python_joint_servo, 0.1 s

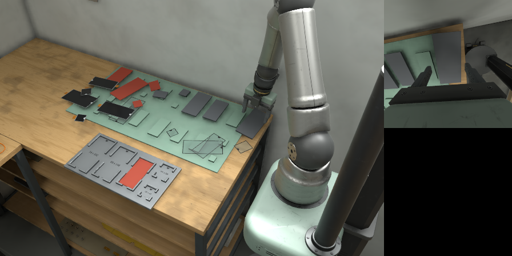R joints 46 31 -8 128 26 20 17, 298 -317 55, 10 0 -99, -99 9 -10, 83. Torso joints 590. Base. Camera -19 728 990, 36 -63 -69, -87 -49 -1
arm.servo_j([0.809, 0.541, -0.141, 2.227, 0.461, 0.353, 0.299])
arm.gripper.move(0.083)
torso.move(0.590)
base.move(0.000, 0.000, 0.000)

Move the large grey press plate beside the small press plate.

arm.servo_j([0.821, 0.545, -0.144, 2.219, 0.460, 0.358, 0.293])
